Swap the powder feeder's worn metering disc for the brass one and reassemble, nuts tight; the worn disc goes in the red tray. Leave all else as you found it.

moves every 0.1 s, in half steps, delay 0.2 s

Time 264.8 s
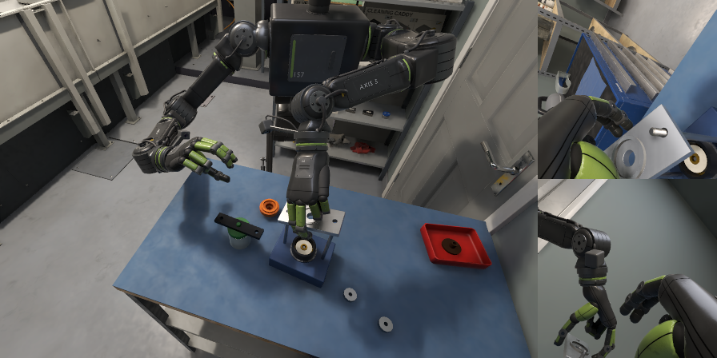C548 R476601349587530462526405486050t515514625i523580625m506579625r490540566l479539559e425626441 L522611326535593484539501592070t515496625i524411625m506411625r490460566l479461560e584556390

hold
Lt500492500i500509500m500508500
R501498504 Lt500488500i500512500m500512500
Li500512500m500512500
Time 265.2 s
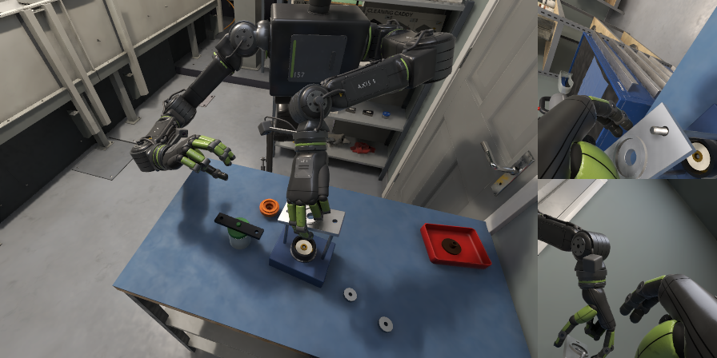C548 R476600349588530462526405486050t515514625i523580625m506579625r490540566l479539559e425626441 L523611325536592484539500592070t515496625i524411625m506411625r490460566l479461560e584556390

Lt500491500i501500500m500505500
Li500504500m500504499r500500499l500500499
Lt501479497i499510499m500509497r500500497l501500497
Lt502467492i498518497m499516495
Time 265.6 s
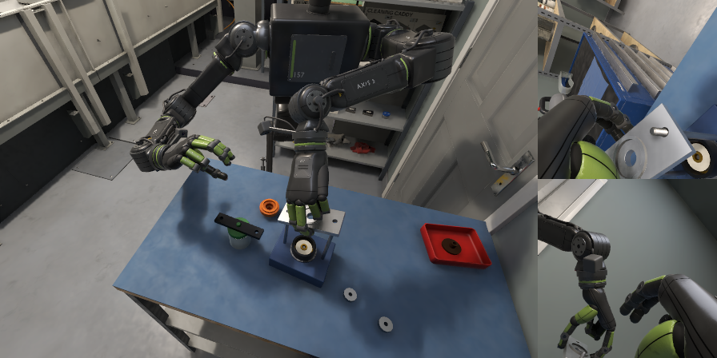C548 R476600349588530462526405486050t515514625i523580625m506579625r490540566l479539559e425626441 L522611325536592484539500592055t515489625i524419626m506419626r490460566l479461560e584556390

Lt502467492i498518497m499517495r500500497
Lt503465491i498520496m499519495r500500497l501500497
L501496502m500519495r500500497
Lr500500497
Lr500500497l500500498
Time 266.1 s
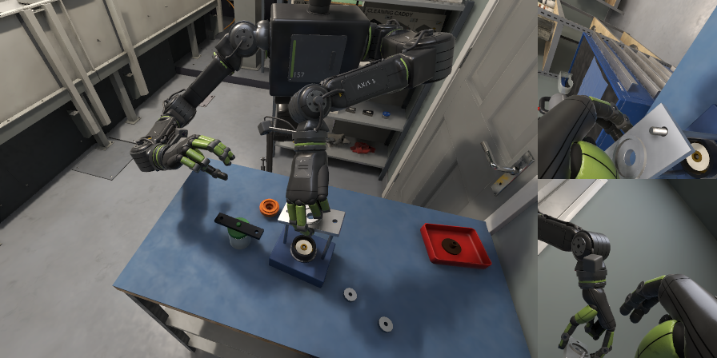C548 R476600349588530462526405486050t515514625i523580625m506579625r490540566l479539559e425626441 L523611325536592484539500592052t515486625i524420625m506419625r490460563l479461557e584556390

hold
Lr500499497l500500498
Le499510498
L502494503
L502492503r500499499l500499499e500514497
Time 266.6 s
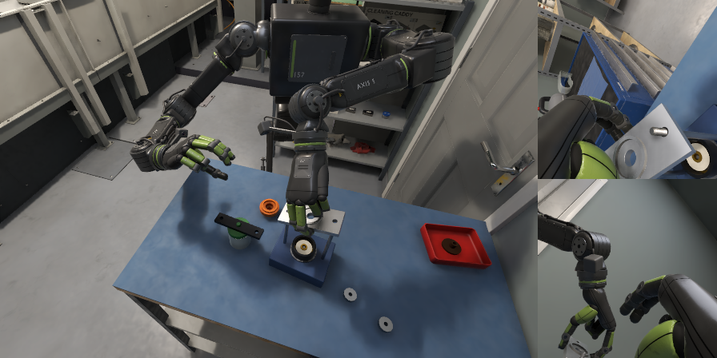C548 R476600349588530462526405486050t515514625i523580625m506579625r490540566l479539559e425626441 L522611325536592484539500592052t515487625i524420625m506420625r490460559l479461553e583556390

Le500514497
L502490503
Li498519497r499499499l500499499
hold
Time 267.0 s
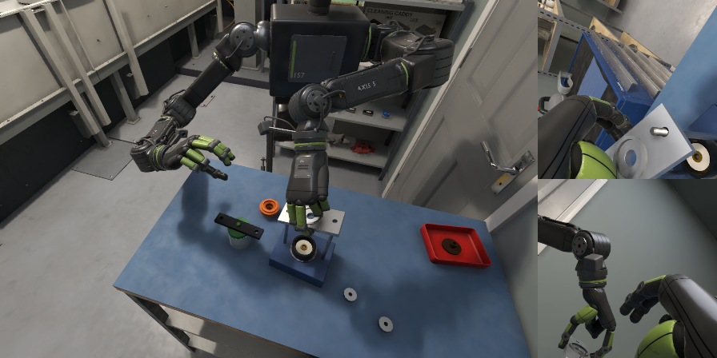C548 R476600349588530462526405486050t515514625i523580625m506579625r490540566l479539559e425626441 L523611325536592484539500592052t515487625i524420625m507420625r490459557l479460552e584559389

hold
L501488504r500498499l500499500
L502486503498500501500
L501486502498504501500
L500486500498508501500
L498486501498510501500
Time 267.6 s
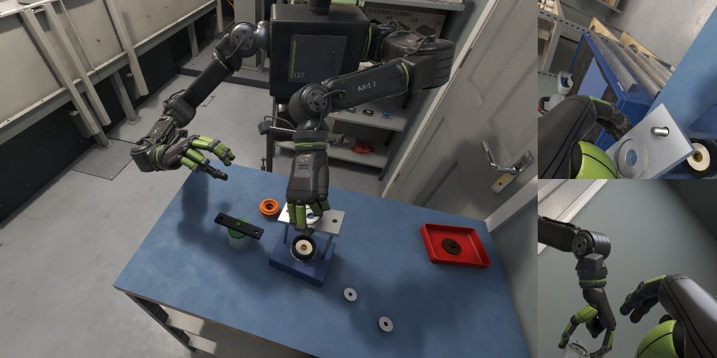C548 R476600349588530462526405486050t515514625i523580625m506579625r490540566l479539559e425626441 L523611325536592484540500592052t516487625i524420625m507420625r490457556l478458551e585559389

L497486500498510501500
L496486498498510501500
L496488498498510501500t498463491i499518497m499515496
L497488500498508501500
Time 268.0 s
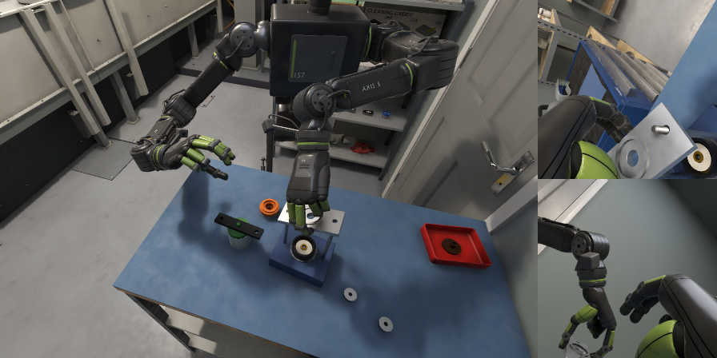C548 R476600349588530462526405486050t515514625i523580625m506579625r490540566l479539559e425626441 L523611325535592482545500589052t519488625i523421625m506422625r490457556l478458551e586559389

Lt495462490i499516497m500513496
hold
hold
R511502505505510504500e497504517 L498492501498496501500t496480497i500508499m500507498
R520506511512522506500e489504540 L500496503498490501500t501500500i501500500m499500500
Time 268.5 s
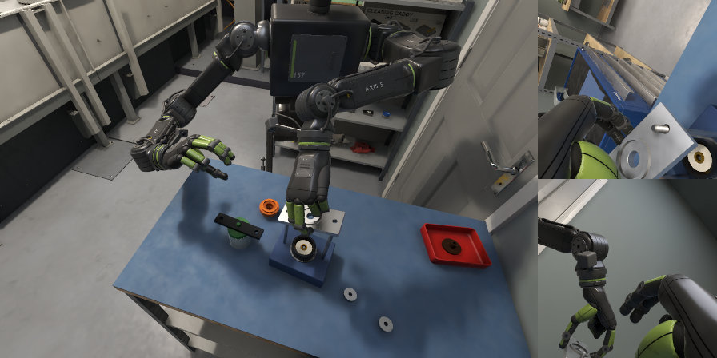C548 R476600349588530462526405486050t515514625i523580625m506579625r490540566l479539559e425626441 L523611325534592481549500587052t520489625i523422626m506423625r490457556l478458551e587559389

R524508517516528508500 L500498507498486501500t501502500i500498500m499498500
R527510518519530509500 L501502509498486501500t501503500i500495500m500496500
R530510515519530509500 L503504508500492500500t500508500i499489500m500490500r500501502l500501501
R533510516517530510500 Lt497507500i500489500m501488500r500504504l500500503
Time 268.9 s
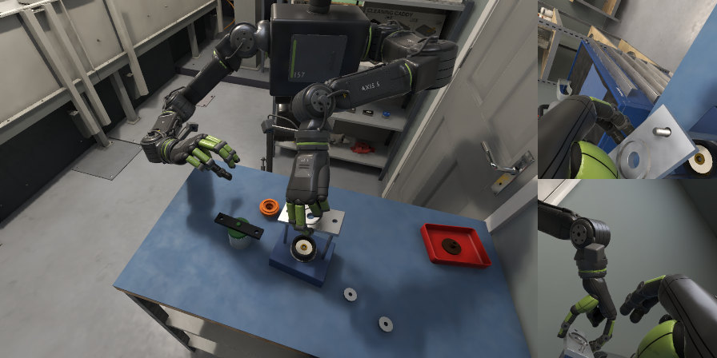C548 R479602350581537453528407475050t515514625i523580625m506579625r490540566l479539559e422625449 L522610325535592483543501590056t519492625i524421626m506421626r490457556l478458551e585559389

R532510514518532512500 L499502506504500509500t496503500i500494500m500491500r500501505l500501503
R534508513517532510500 L490504507507500517500m500497500r500501503l501502506
R531506513515528507500 L489502508508500519500m500501500r500499505
R524506510515526507500e472410474 L489500508507500517500t499498500l500500503
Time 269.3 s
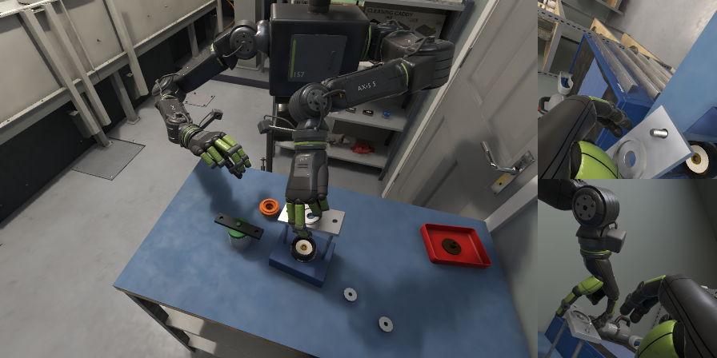C548 R485606353565550443526414455050t515514625i523580625m506579625r490540566l479539559e413614456 L522611326533593485539501592074t517498625i523410626m506409626r490459559l478459553e585560389

R521506509515526507500e486440470 L489502508508500519500l500500502
R525512512517530510500e499474467 L487502509509500520500r500500502
R529514514520532511500 L490502510509500520500
R531514513520530511500 L490500510508500519500r500501501
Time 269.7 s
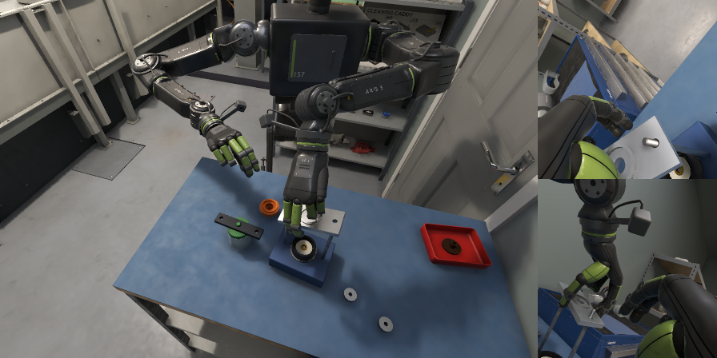C548 R490608355550559437519421441050t515514625i523580625m506579625r490540566l479539559e406596452 L518612327520598491539501592071t515496625i524410626m506410626r490459564l478460558e588562389

R531514513520530511500 L491502509506500515500r500501501l501500501
R530512511518532512500
R530512511518532512500
R531512510520532511500
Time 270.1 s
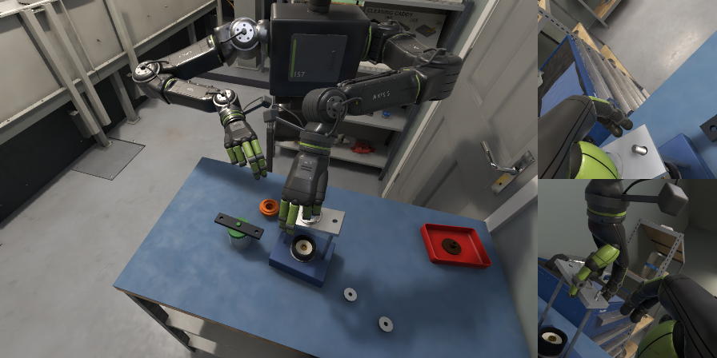C548 R495612357530572437509432427050t515514625i523580625m506579625r490540566l479539559e410600441 L515613329507600497539500592071t515496625i524410626m506410626r490459565l478461559e590565388

R530510511519530509500
R526508509516526508500
R519506506510520507500
hold
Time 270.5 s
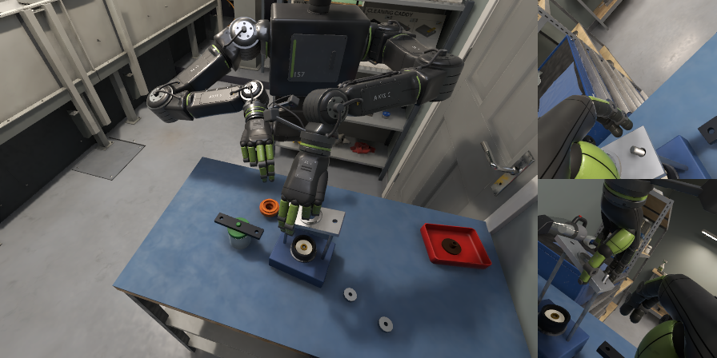C548 R500615359511582443496443418050t515514625i523580625m506579625r490540566l479539559e424611424 L515613329506600497539501592071t515496625i524410626m506410626r490460566l479461560e591565388

hold
hold
L501498502
Rt503501500i501502501m500501500
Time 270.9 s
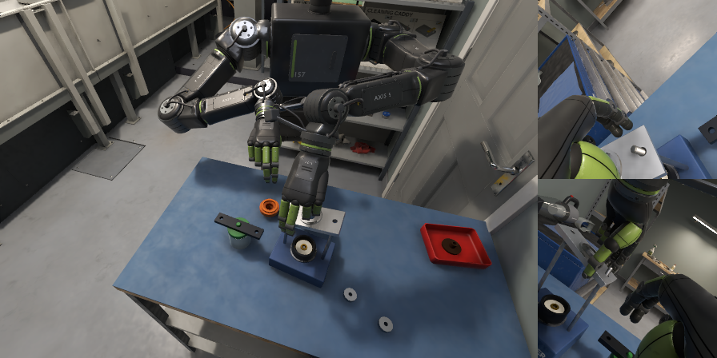C548 R502617360503585447491447416050t515514625i523580625m506579625r490540566l479539559e431614418 L515613329506600497539501592071t515496625i524410626m506410626r490460566l479461560e591565388

Rt527516499i501514500m500510502r500500502l500500501
Rt549538487i503542490m500533501r498507531l500498511
Rt551559470i502553478m499555491r494546554l493517538
Rt525568456i501542478m498555482r489590539l484558540
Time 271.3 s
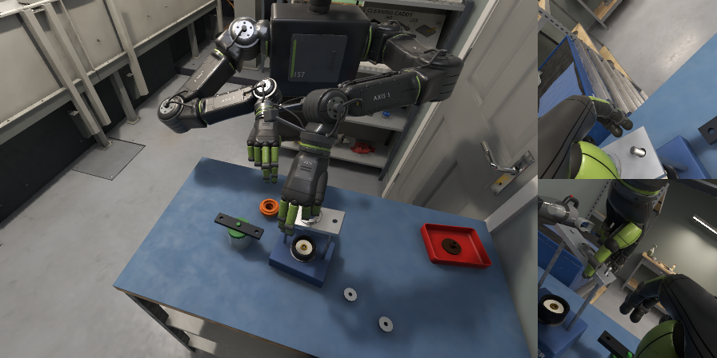C548 R502617360504584447491447416051t521517625i524584626m506581626r490540566l479539560e431614418 L515613329506600497539501592071t515496625i524410626m506410626r490460566l479461560e590565388

Rt495558459i500521484m498536481r493598502l479582514
Rt485535474i500509492m499515489r498559483l485564494
Rt492510493m500509492r502519487l496528487
Rt497495506i494484514m499487509r501499500l500507494
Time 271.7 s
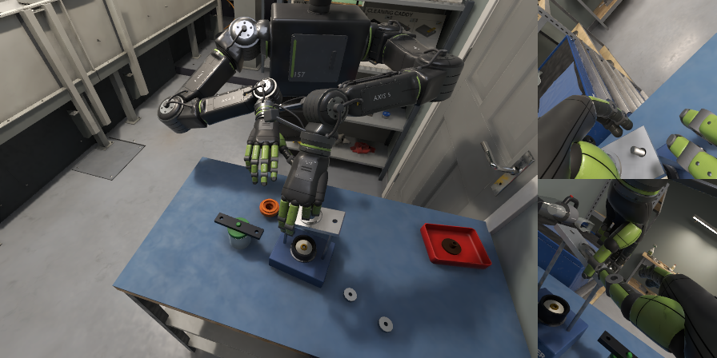C548 R502617360504584447491447416035t571589584i526636604m505642612r480620617l464588604e431614418 L515613329506600497539501592071t515496625i524410626m506410626r490460566l479461560e590565388

Rt495480513i491450527m499441517r503461517l502486509
Rt483467513i491420524m500403492r506415501l509445510
Rt470457504i496431511m502414459r508409467l516423484
Rt470462494i500452498m505454454r506442449l514439461
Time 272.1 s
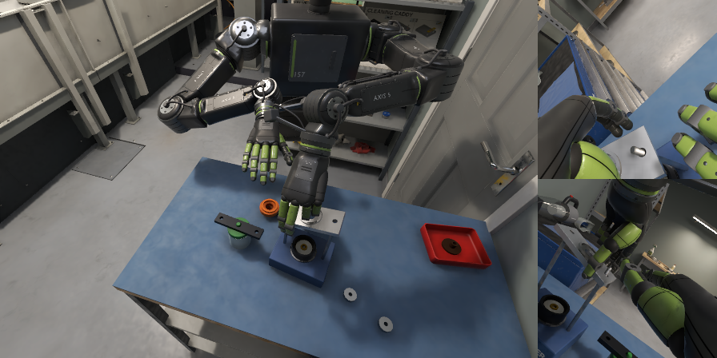C548 R502617360504584447491447416016t559595582i521623615m504629620r482631609l460616592e431614418 L515613329506600497539501592071t515496625i524410626m506410626r490460566l479461560e590565388

Rt478474492i501480496m504489473r503482460l510474463
Rt490488495i501491498m500498493l504497480
Rt494495498i501497499m500499495r500499494l501500493
R506508498t497498499i500498499e500498497 Lt500498500m500502500
